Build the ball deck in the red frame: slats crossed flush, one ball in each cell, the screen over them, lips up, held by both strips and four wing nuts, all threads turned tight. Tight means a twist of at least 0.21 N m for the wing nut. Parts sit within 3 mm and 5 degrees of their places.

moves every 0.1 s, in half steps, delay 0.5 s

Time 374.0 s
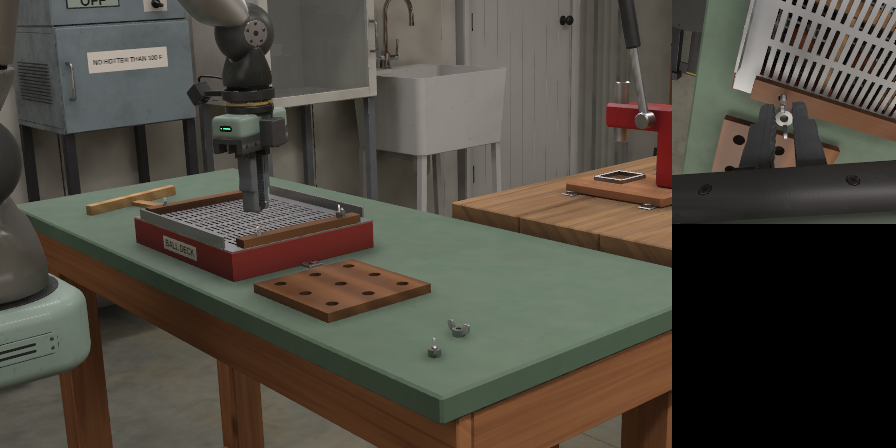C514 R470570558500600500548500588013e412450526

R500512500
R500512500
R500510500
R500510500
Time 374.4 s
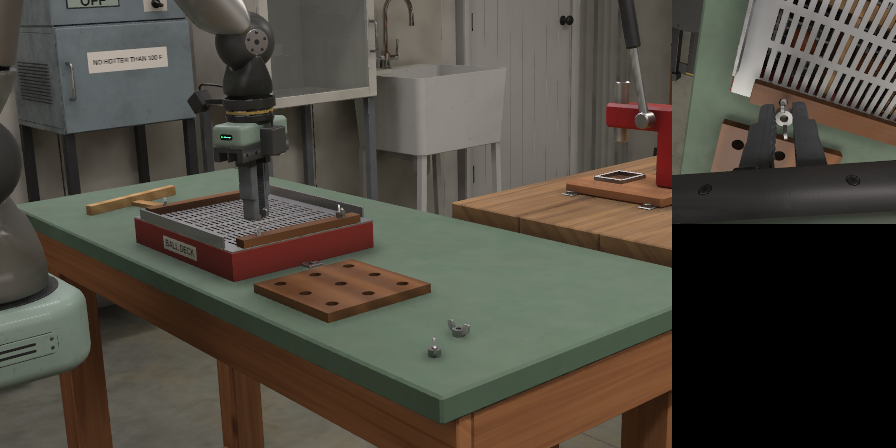C514 R470573558500600500548500588013e414451526

R500510500
hold
hold
R500504502500548500500
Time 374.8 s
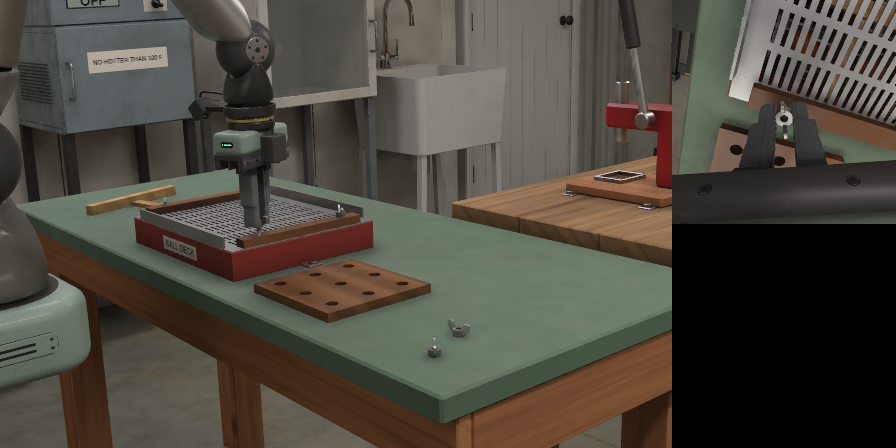C514 R470576558500600500548500588013e416451527

R500504502500598500500
R500504500500616500500
R500504500500618500500
R500504500500618500500
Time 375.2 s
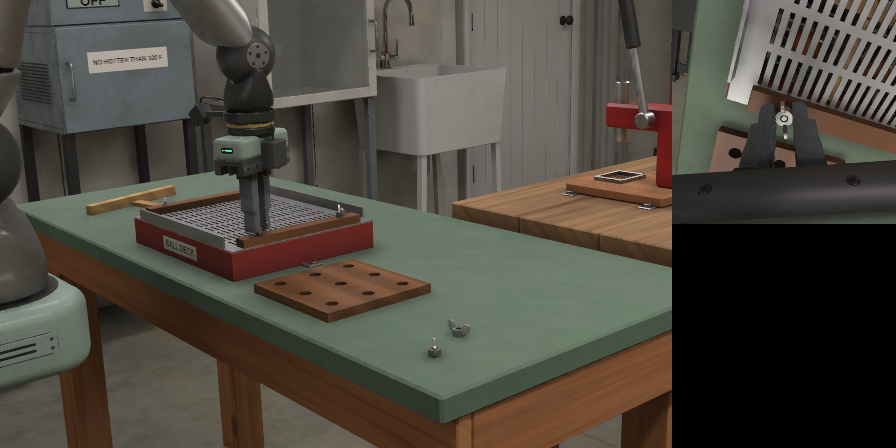C514 R470577558500600500548500588013e417452527

R498504500500618500500
R498504500500618500500
R498504500500618500500
R498504500500618502500
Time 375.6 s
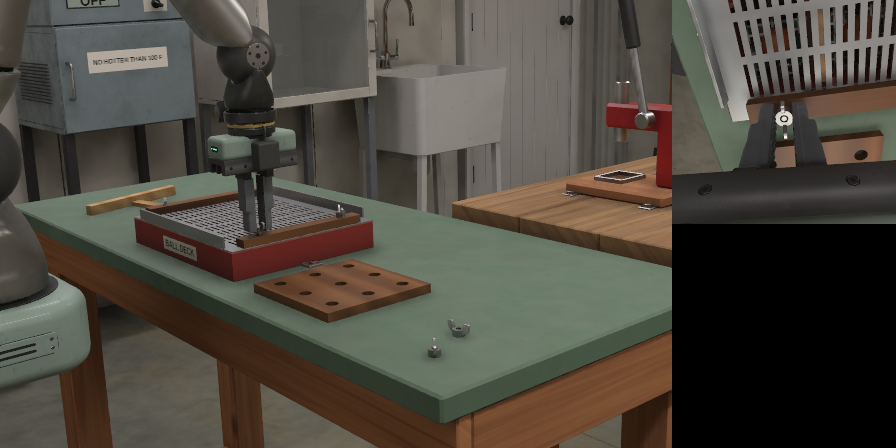C514 R470577558500600500596500526013e416451529

R496504501500618502500
R496504501500618500500
R496504501500618500500
R496504501500618500500
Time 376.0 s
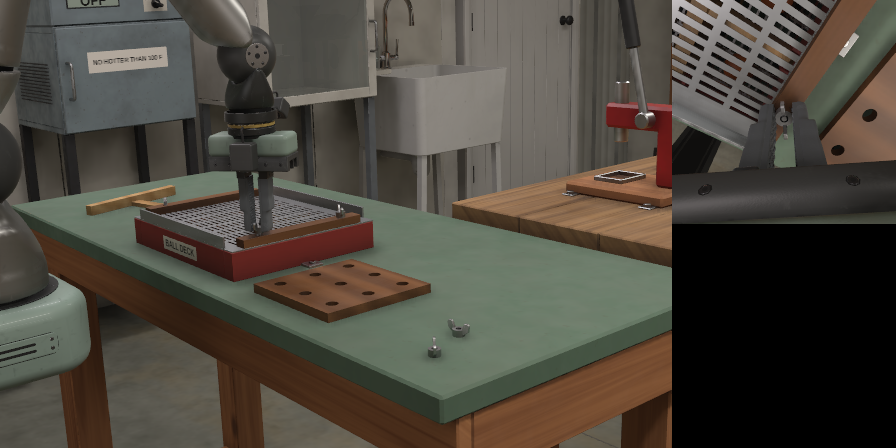C514 R471577558501600500587499451013e415451531

R497506503502618502500
R497506503502618502500
R497506503500618500500
R497506503500618500500
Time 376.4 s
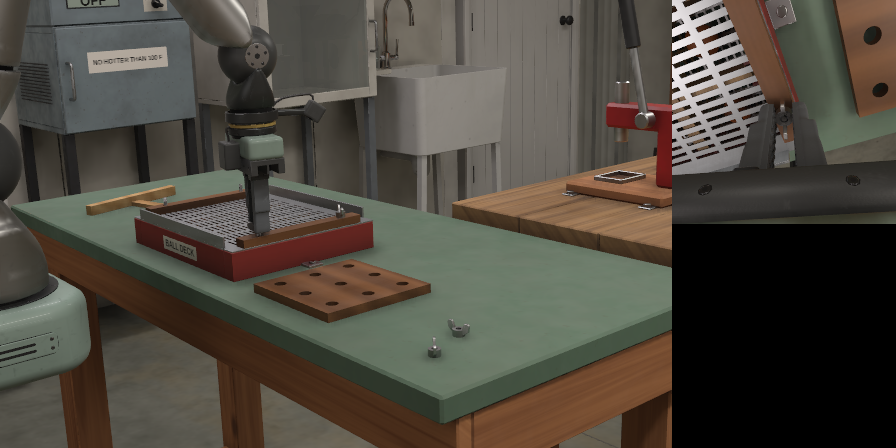C514 R471577558501600499506499400013e414451533

R497506505502618500500
R497506505502618500500
R497506505502618500500
R499506504502618502500
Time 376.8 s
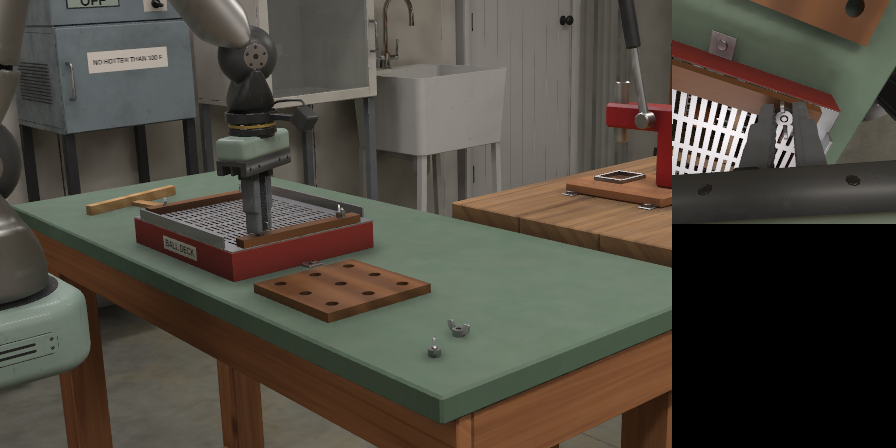C514 R471577557500600500435500424013e414452535

R499506504502618502500
R499506504500618500500
R499506504500610500500
R501506504500570500500
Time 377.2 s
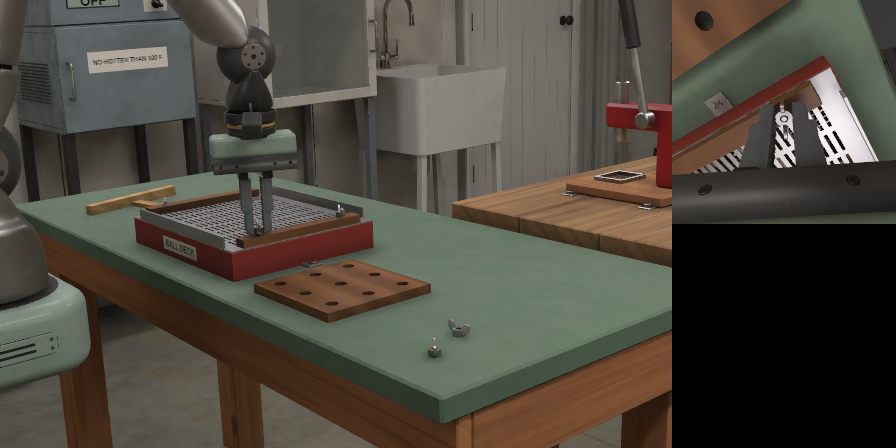C514 R470577557500600499400501502013e412452537

R501506504
hold
hold
R500500500
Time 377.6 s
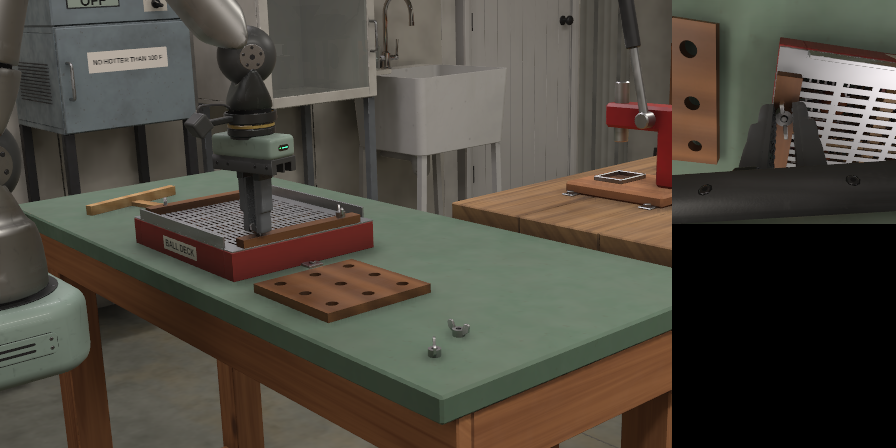C514 R470577557500600500446500584013e411452539

hold
hold
hold
R500500500500500500525
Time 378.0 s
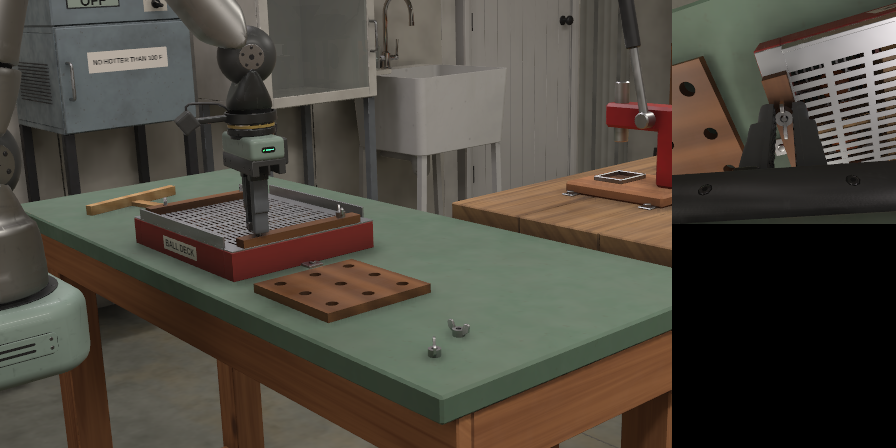C514 R470577557500600500455500589013e411452540

hold
hold
hold
R500502502500482500500
R500504502500436500500
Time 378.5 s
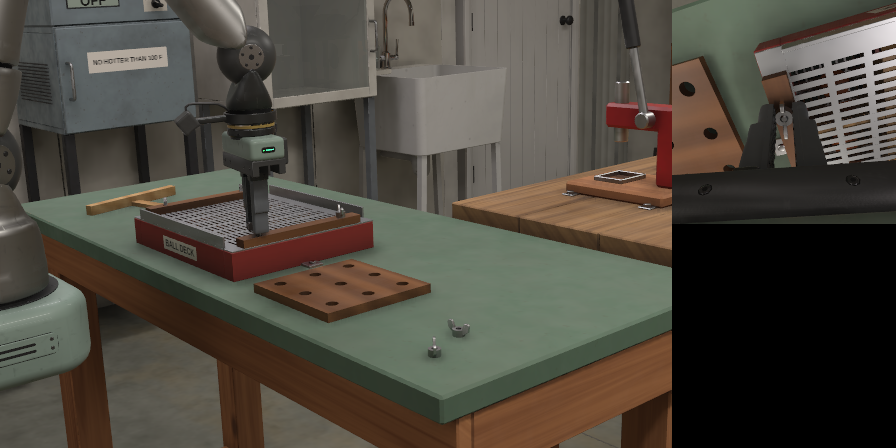C514 R470577557500600500455500589034e411452540

R500504502500398500500
R500502500502384500500
R500500500502382500500
R500500500500382500500
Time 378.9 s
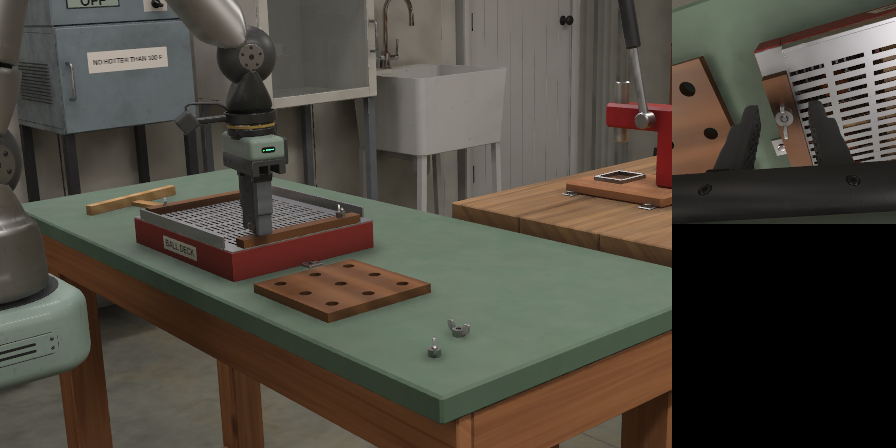C514 R470577558500600499445500583038e411452540

R500500502498382500500
R500500500500382500500
R500500500500382502500
R500500500500382500500
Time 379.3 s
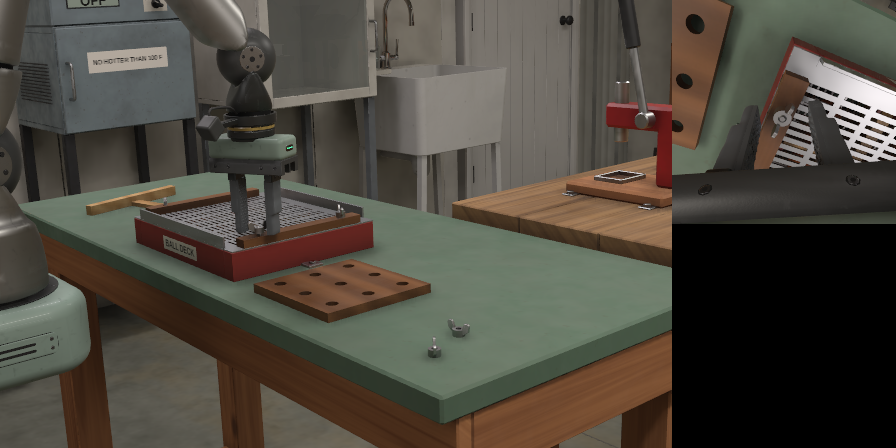C514 R470577558500600500403500522038e413452537

R500500500500382500500
R500500498500382500500
R500500500500382500500
R500500500500382500500
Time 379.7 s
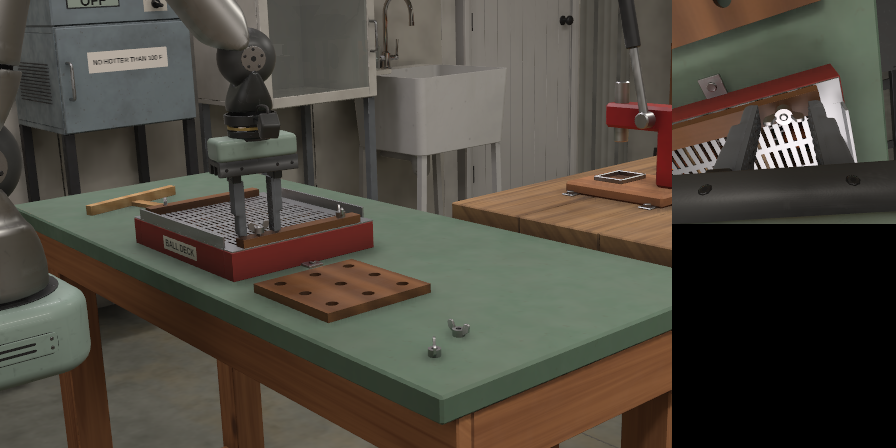C514 R470577558500600500422500438038e414452535

R500500500500384500500
R500500500500384500500
R500500500500382500500
R500500500500382500500
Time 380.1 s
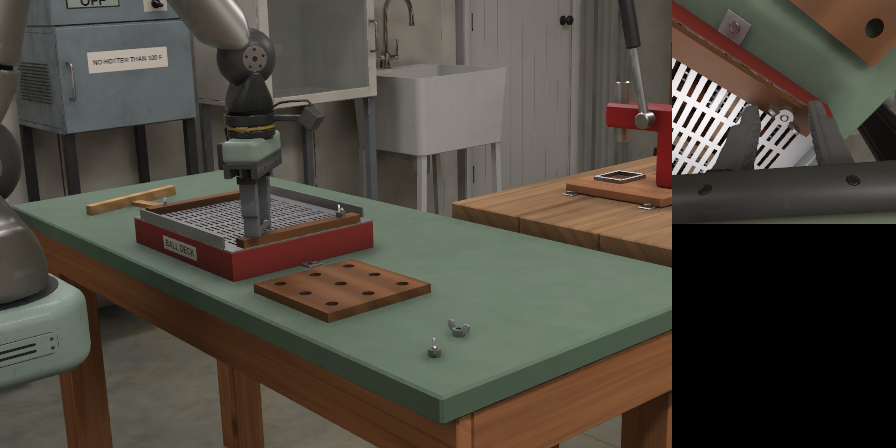C514 R470577558500600500512500401038e415452533

R500500500498382500500
R500500500498382500500
R500500500500382500500
R500500500502382500500
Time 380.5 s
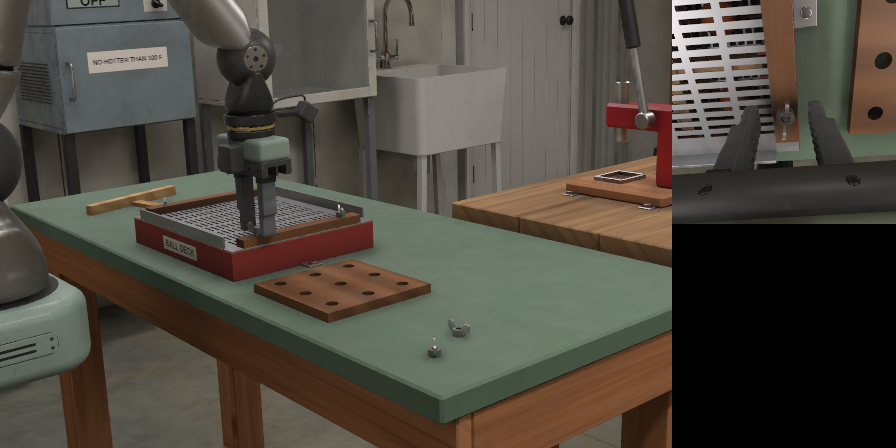C514 R470577558500600500578500438038e416452531

R500500500500382500500
R500500500500382500500
R500500500500382500500
R500500500500382500500
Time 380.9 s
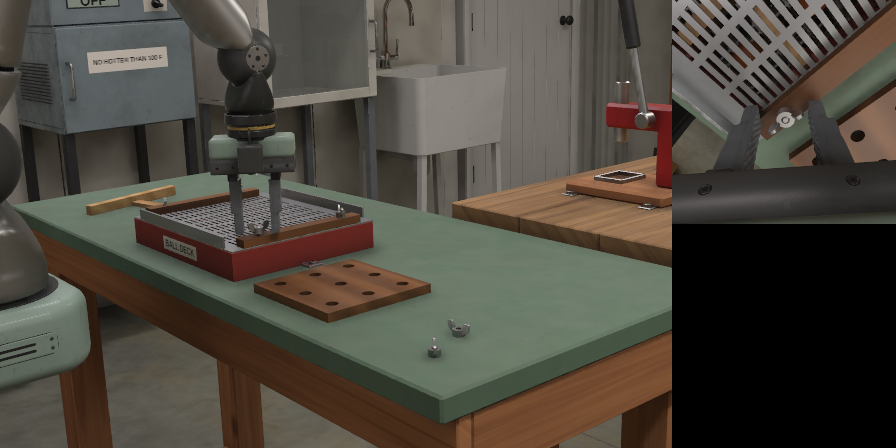C514 R470577558500600500598500522038e417452529

R500500500500382500500
R500500500500384500500
R500500500500402500500
R500500500500446500500
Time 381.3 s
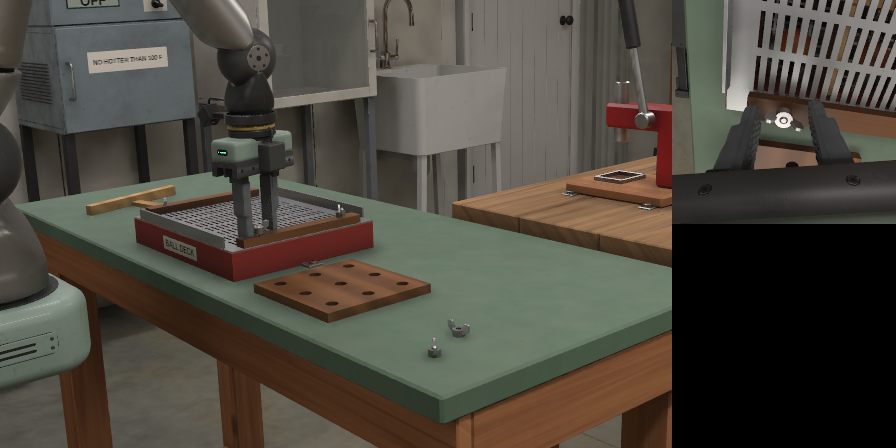C514 R470577558500600500533500594038e418452527

hold
hold
R500500500500500500462
hold
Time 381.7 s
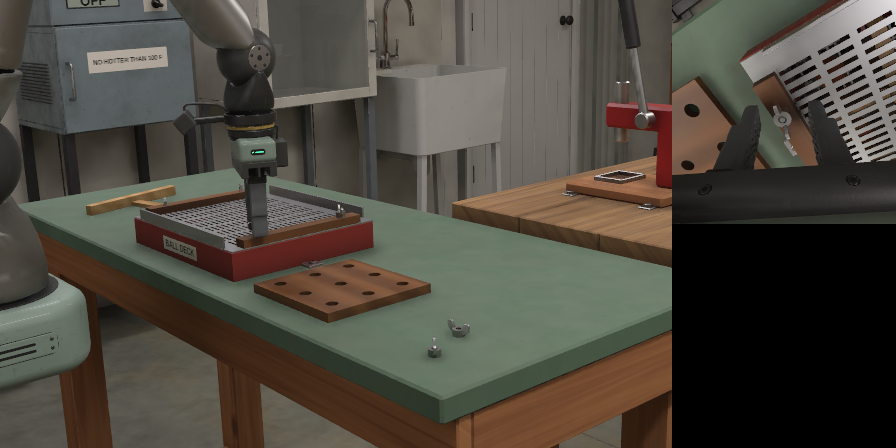C514 R470577558500600500462500592038e419452525

hold
hold
R500500502500504500500
R500500502500540500500
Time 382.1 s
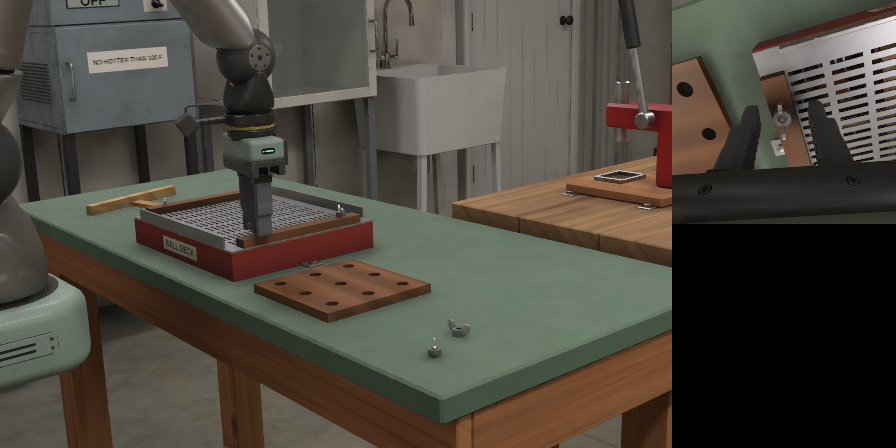C514 R470577558500600500455500589029e419452525

R500500502500588500500
R500500502500614500500
R500500502500618500500
R500500502502618500500
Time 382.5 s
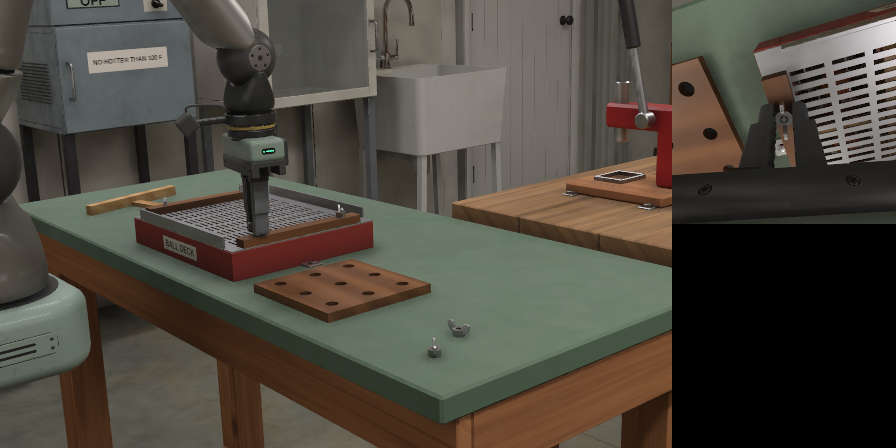C514 R470577557500600499456501590013e419452525

R500500502500618500500
R500500500500618500500
R500500500500618500500
R500500500500618500500
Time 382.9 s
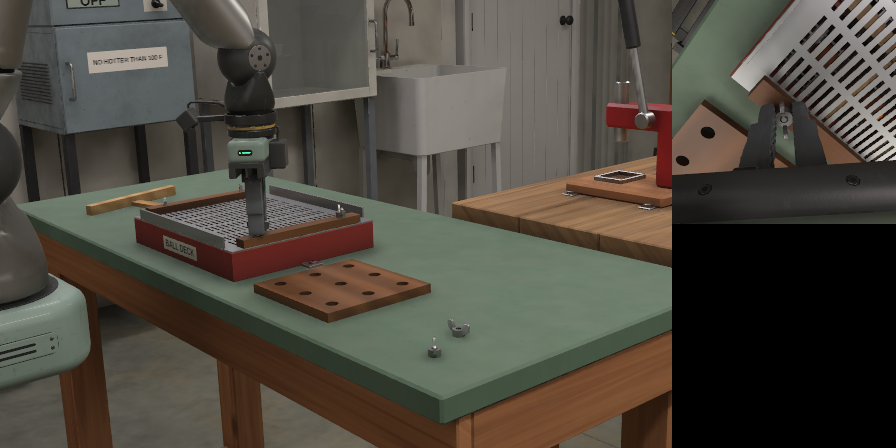C514 R470577558500600500541500591013e418452527

R498500500500618500500
R498500500500618500500
R498500500500620500500
R498500500500618500500
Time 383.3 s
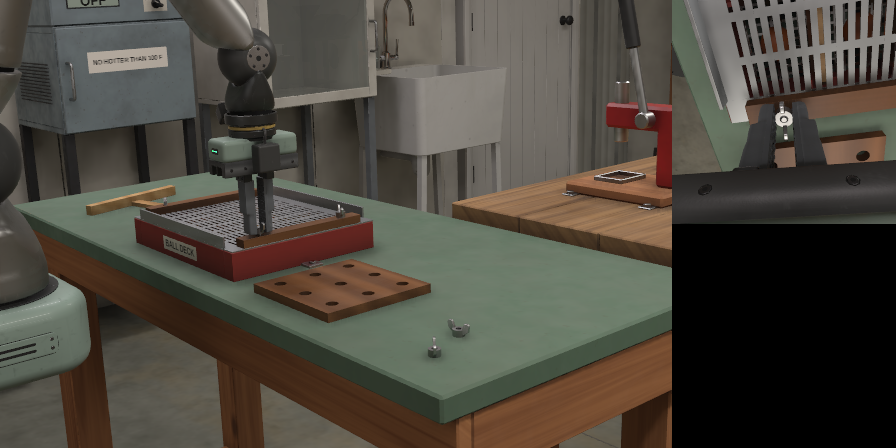C514 R470577558500600500597500525013e417452529

R498500500500618500500
R498500500500618500500
R498500500500618500500
R498500500500618500500
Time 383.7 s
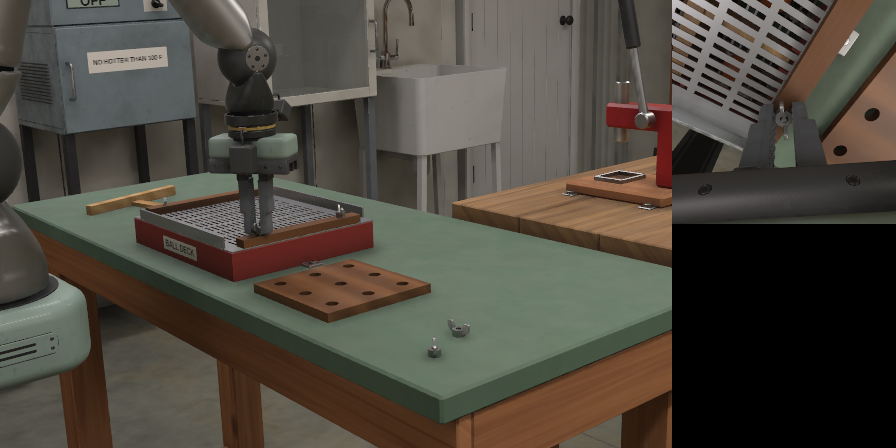C514 R470577558500600500586500449013e416452531

R498500500500618500500
R498500502500618500500
R498500502500618500500
R498500502502618500500
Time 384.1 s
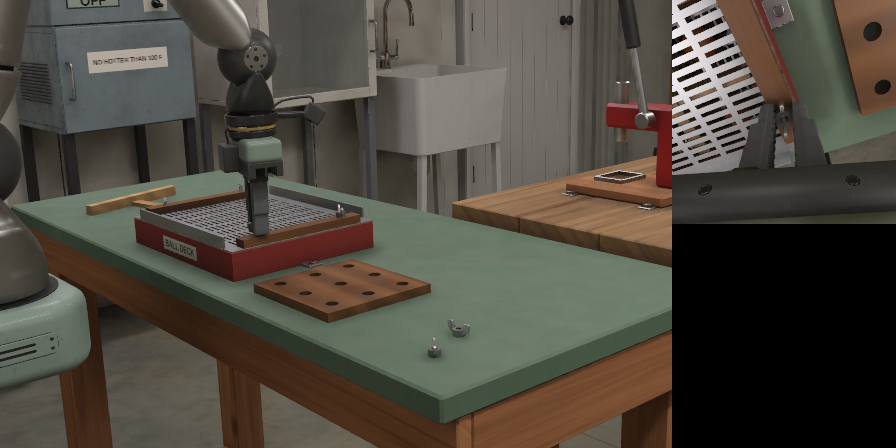C514 R471578558500600500514500401013e415452533

R498500502502618500500
R498500502500618500500
R498500502500618500500
R498500502502618500500
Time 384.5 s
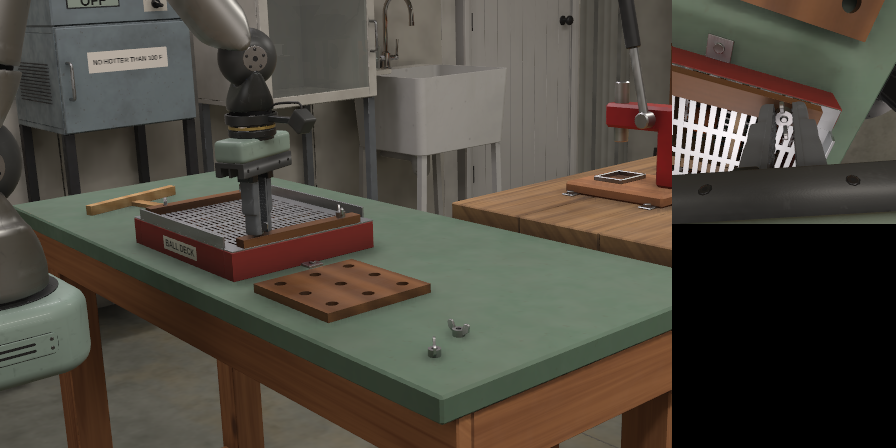C514 R471578557500600499431500428013e414452535

R498500502502618500500
R498500502500618500500
R498500502500614500500
R498500502500576500500
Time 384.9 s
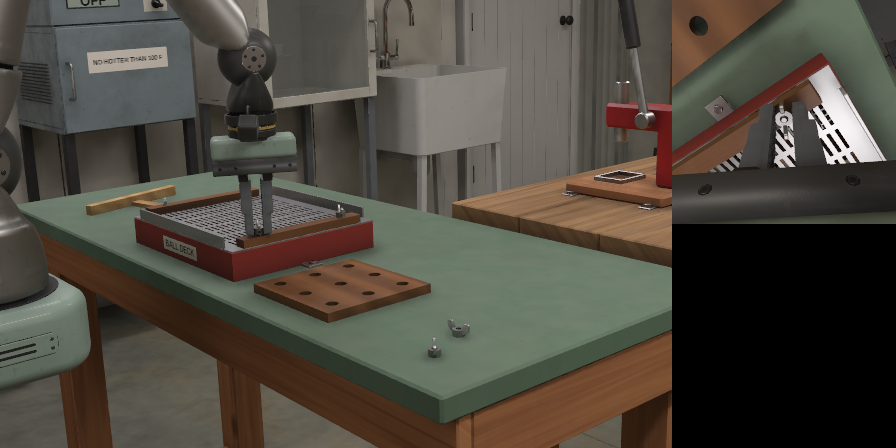C514 R470578557500600499400500509013e413452538

R500500502500530500500
hold
hold
R500500502500500500525
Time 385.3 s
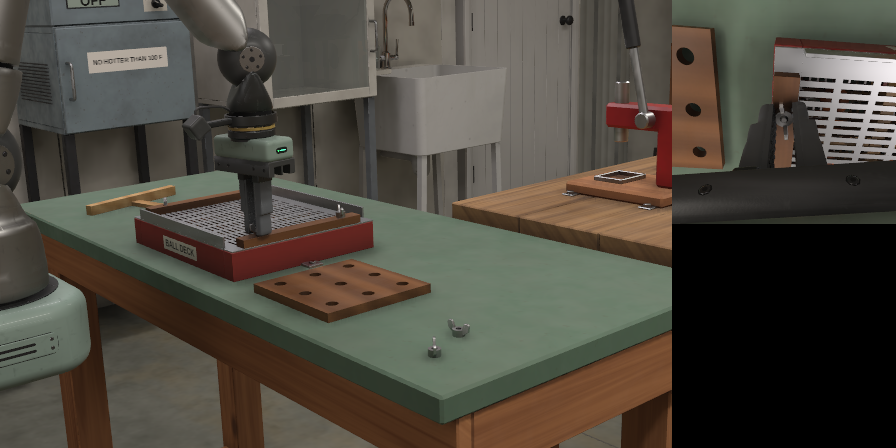C514 R470578557500600500444500583013e412452540

hold
R500500502500498500500
R500500500
R500500500500480500500
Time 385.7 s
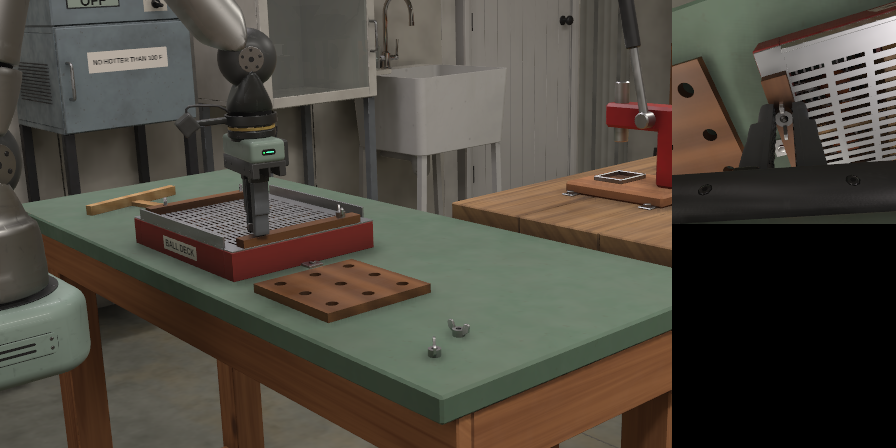C514 R470578557500600500456500590013e411452541

R500500500500436500500
R500500500500398500500
R500500498500384500500
R500500498500382500500
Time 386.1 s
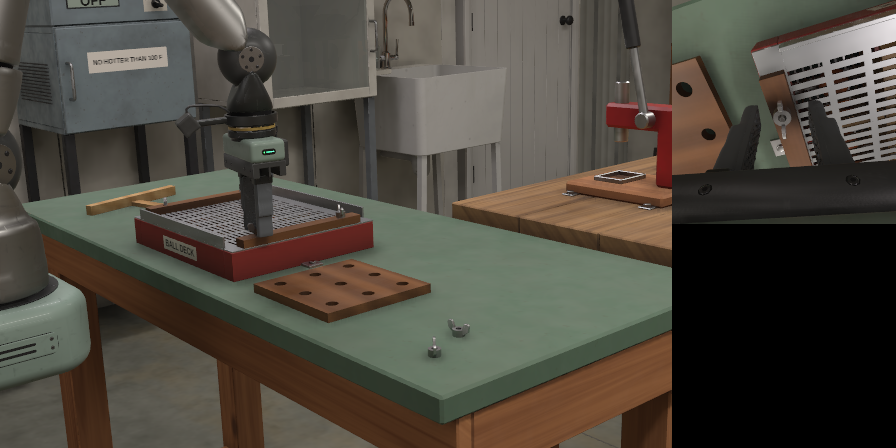C514 R470578558500600500456500590038e411452541

R500500500500382500500
R500500500500382502500
R500500500500382502500
R500500500500382500500
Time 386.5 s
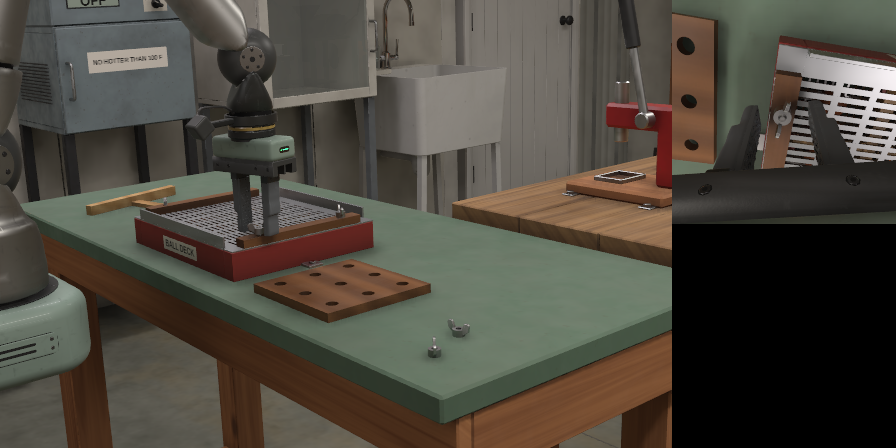C514 R470578558500600500410500544038e412452539

R500500500500382500500
R500500500500382500500
R500500500500382500500
R498498500500382500500
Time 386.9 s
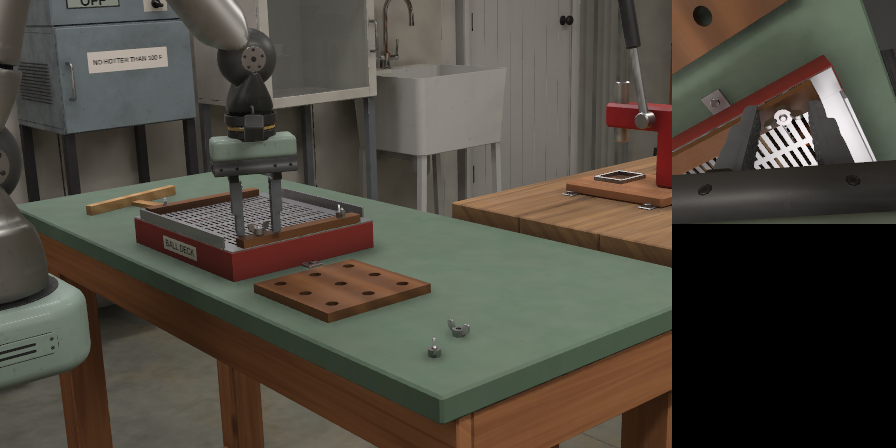C514 R470578558500600500415500447038e414452536

R500498500500382500500
R500500500500382502500
R500500500500384500500
R500500500500382500500
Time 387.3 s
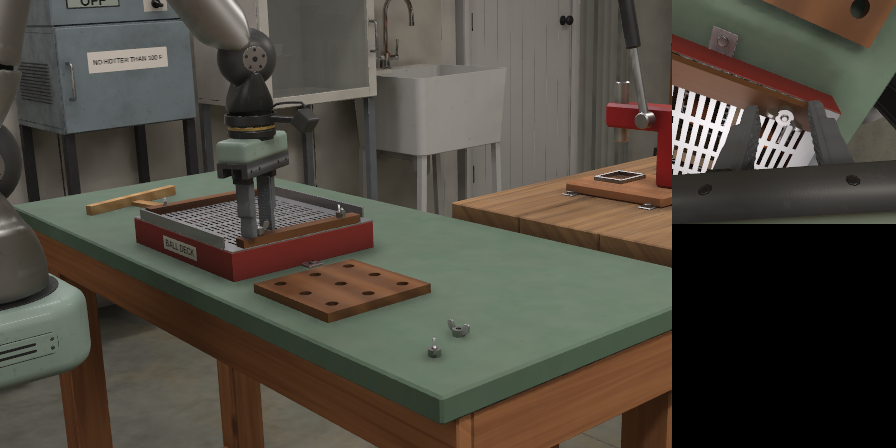C514 R470578558500600500478500403038e414452534

R500500500500382500500
R502500500500382500500
R500500500500382500500
R500500500500382500500
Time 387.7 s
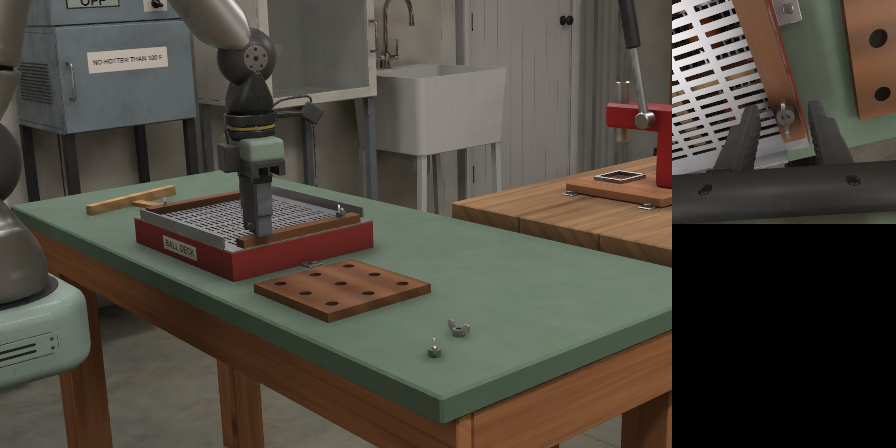C514 R470577558500600500562500422038e415452532

R500500500500382500500
R500500500500382500500
R500500500500382500500
R500500500500382500500
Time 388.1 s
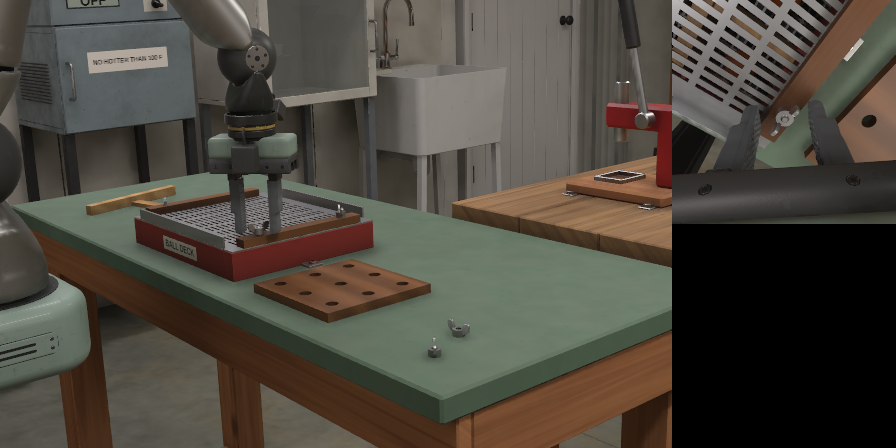C514 R470577558500600500599500511038e416452530

R500500500500384500500
R500500500500384500500
R500500500500382500500
R500500500502400500500
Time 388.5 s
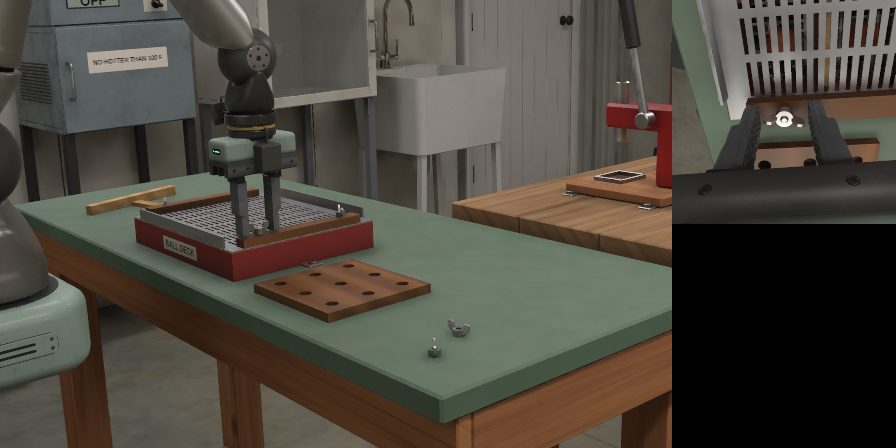C514 R470577558500600500562500578038e417452528

R500500500502446500500
hold
hold
hold
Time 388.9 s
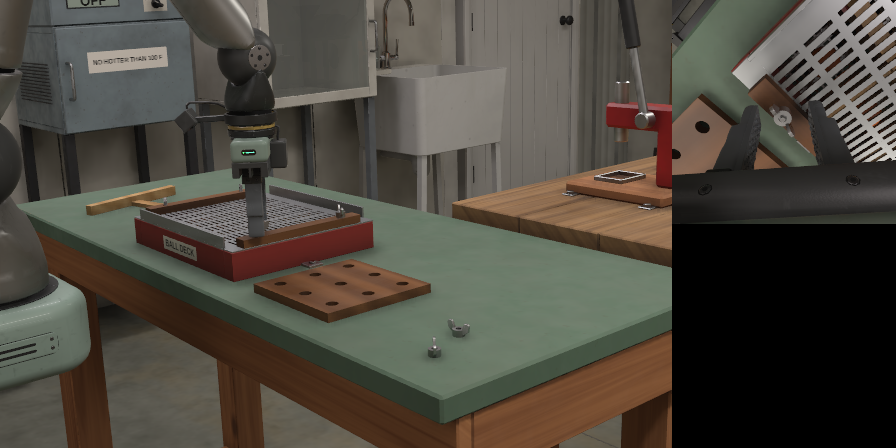C514 R470577558500600499478501598038e418452526

R500500500500500500462
hold
hold
hold
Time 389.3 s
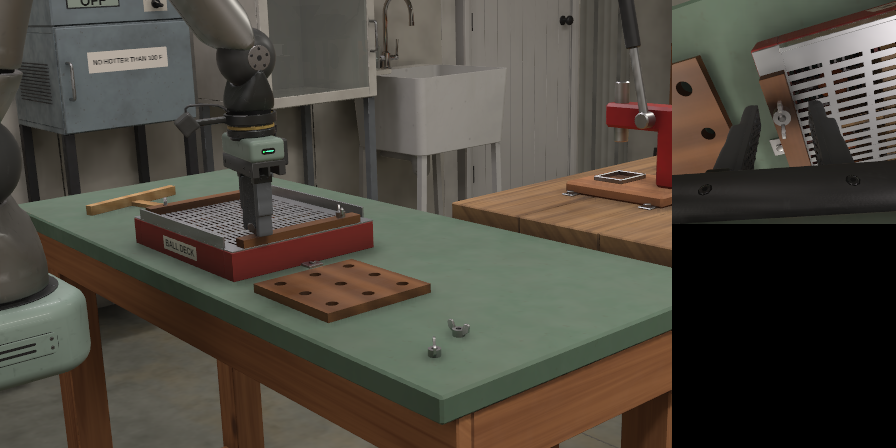C514 R470577558500600500456500590038e418452525

R498500502500518500500
R498500502500564500500
R498500502500604500500
R498500502500618500500
R498500502500620500500
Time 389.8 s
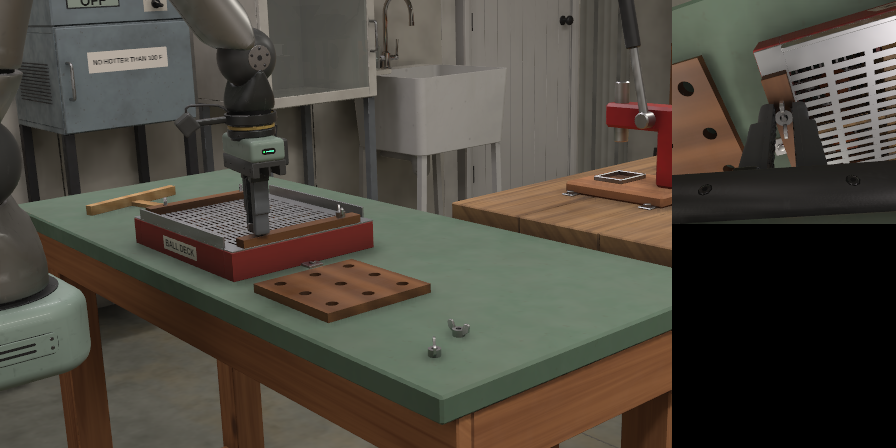C514 R470577557500600500455500590013e418452525

R498500502500620500500
R498500502500618500500
R498500502500618500500
R498500500502620500500
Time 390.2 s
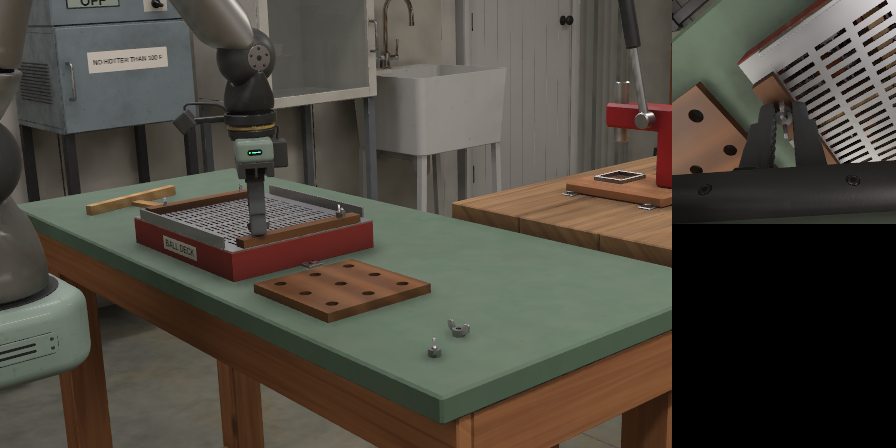C514 R470577558500600500519500598013e417452527

R498500500502620500500
R498500500500618502500
R498500500500618502500
R498500500500620500500
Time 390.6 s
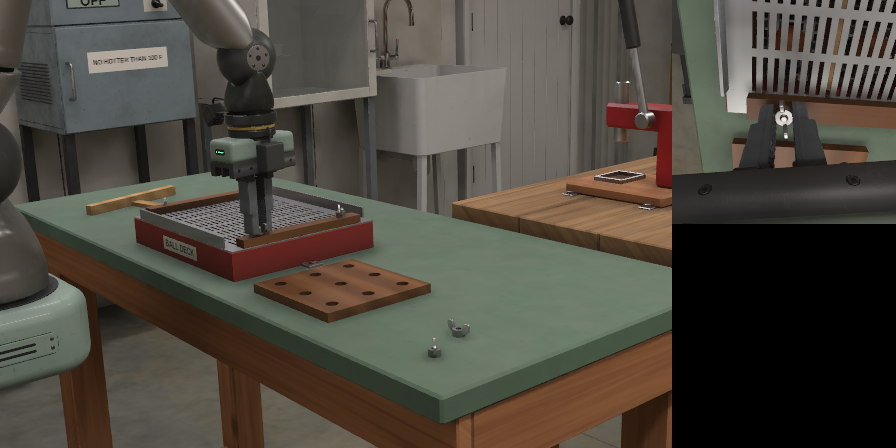C514 R470577558500600499583500556013e417452529

R498500500500618500500
R498500500500618500500
R498500500500618500500
R498500500500618500500
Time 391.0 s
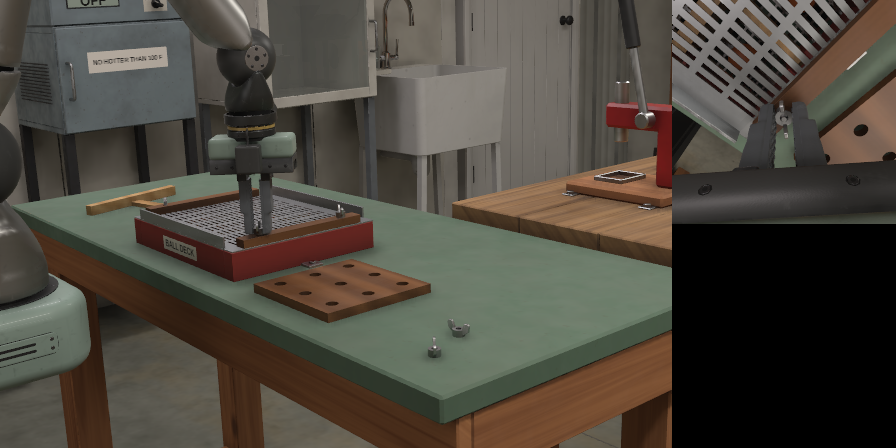C514 R470577558500600500595500470013e416452531

R498500500500618500500
R498500502500618500500
R498500502502618500500
R498500502502618500500
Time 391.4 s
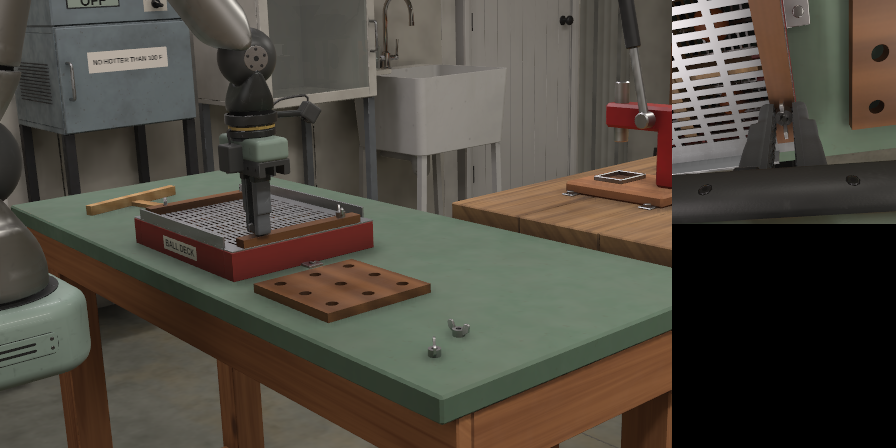C514 R470577558500600500535500406013e415452533

R498500502500618500500
R498500502500618500500
R498500502502618500500
R498500502502618500500
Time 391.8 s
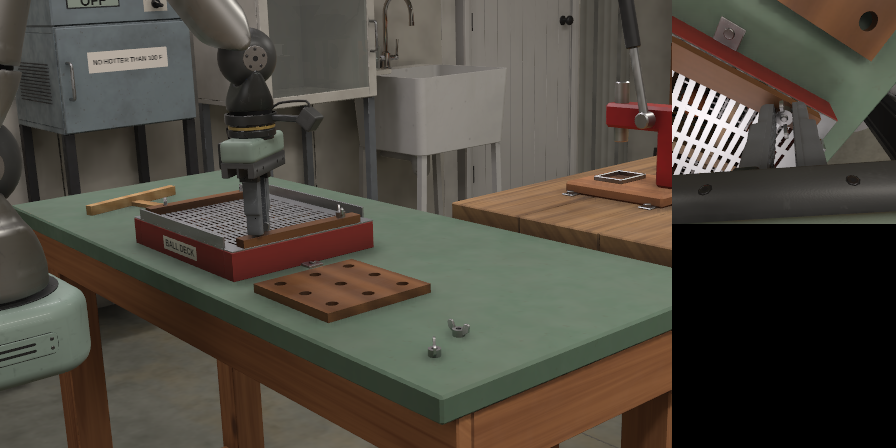C514 R470578557500600499449500414013e414452535

R498500502500618500500
R498500502500618500500
R498500502500618500500e497500507
R498500502500600500500
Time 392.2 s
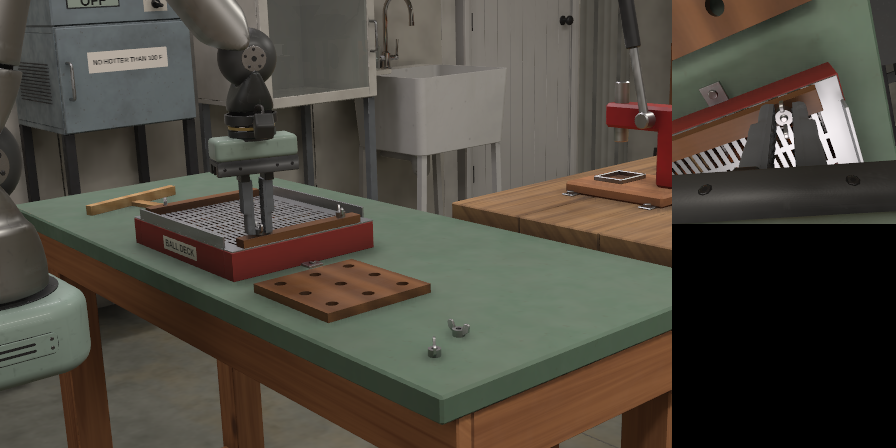C514 R470578557500600499401500486013e413452538

R498500502500554500500
hold
hold
R498500502502500500525
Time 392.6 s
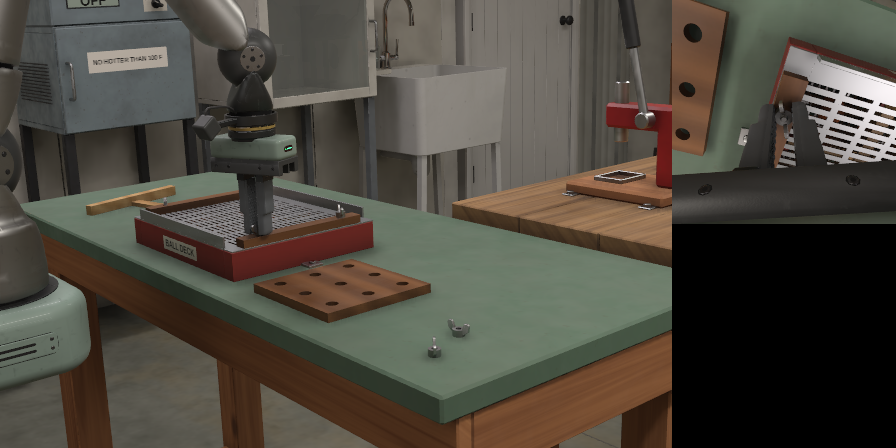C514 R470578557500600500436500577013e412452540

hold
R500500500500498500500
hold
R500500500500496500500
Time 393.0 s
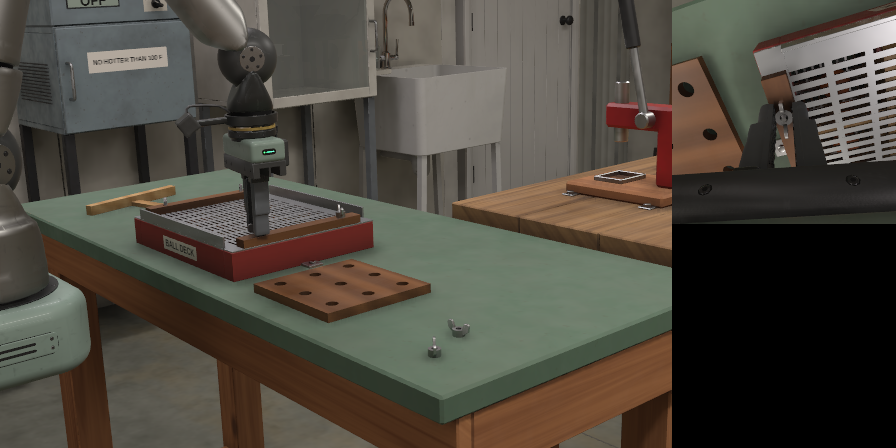C514 R470578557500600499456500590013e412452540

R500500500500460500500
R500500500500412500500
R502500500500388500500
R500500500500384500500
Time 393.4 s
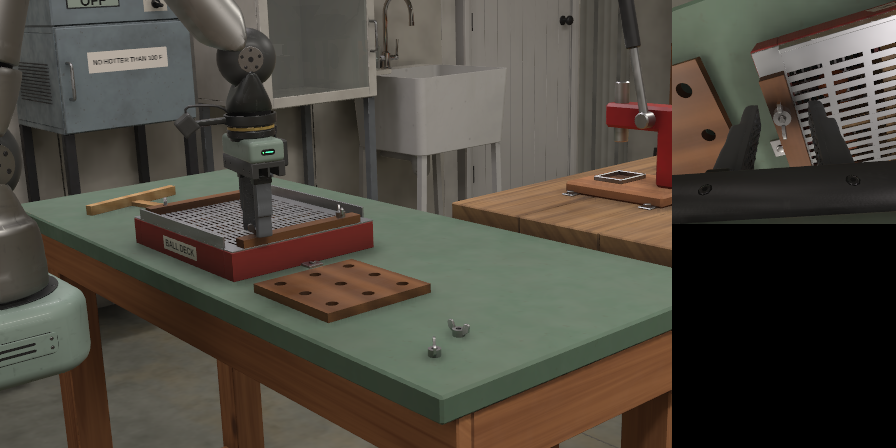C514 R470578558500600500455500590038e412452540

R500500500500382500500
R500500500500382500500
R500500500500382500500
R500500500500382500500
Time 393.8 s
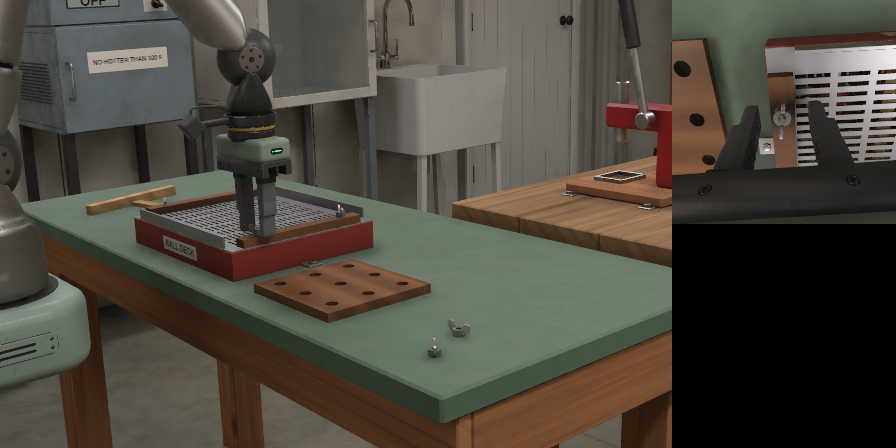C514 R470578558500600500422500562038e412452539

R500500500500382502500
R500500500500382502500
R500500500500382500500
R500498500500382500500
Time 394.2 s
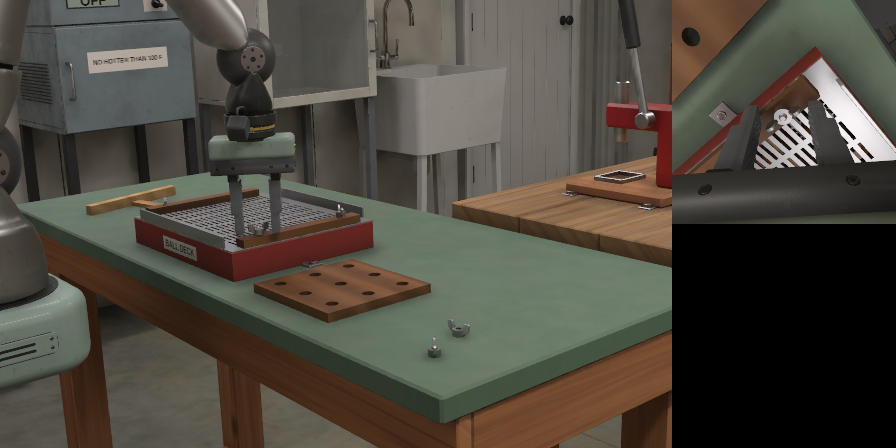C514 R470578558500600500406500467038e413452536

R500498500500382500500
R500500500500382500500
R500500500500382500500
R500500500500382500500
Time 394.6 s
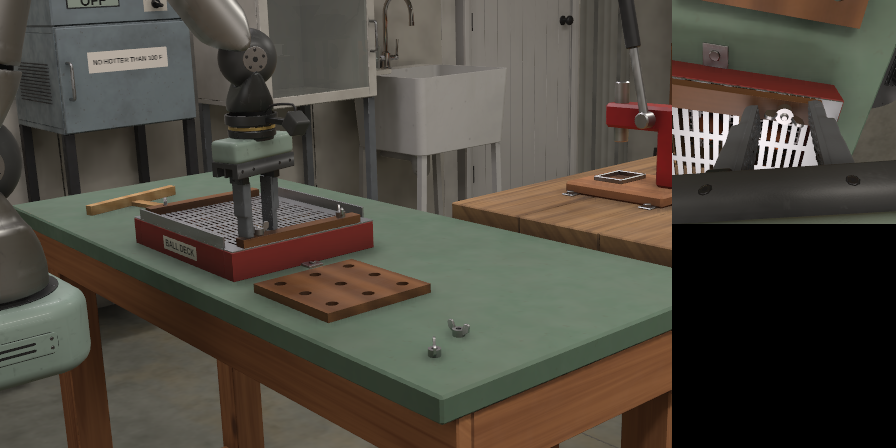C514 R470578558500600500467500406038e415452534

R500500500500382500500
R500500500500382500500
R500500500500382500500
R500500500500384500500
